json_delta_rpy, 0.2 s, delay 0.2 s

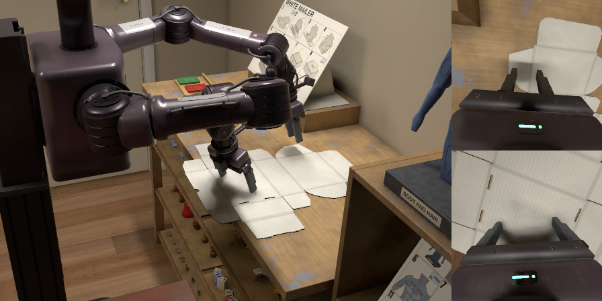R 436 2 17, 33 14 -93, 40 -92 0, 105. L 668 111 61, 26 -8 -96, -1 -100 9, 40. Base. Camera -90 -1219 829, 33 82 -48, 93 -37 1

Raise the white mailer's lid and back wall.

{"right": {"position": {"x": -6.3, "y": -2.1, "z": 15.6}, "rotation": {"roll": -0.1, "pitch": 0.2, "yaw": 0.0}, "grip": 0.96}, "left": {"position": {"x": 0.2, "y": 8.7, "z": -0.7}, "rotation": {"roll": -3.5, "pitch": 0.7, "yaw": -1.4}}}
